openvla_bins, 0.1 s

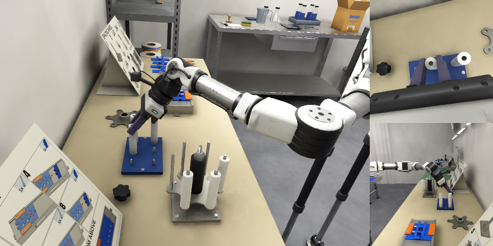R -157 14 799, -65 69 33, -13 -52 84, 22. Camera 546, 7 -85 -52

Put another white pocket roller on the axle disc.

129 119 122 128 128 128 1
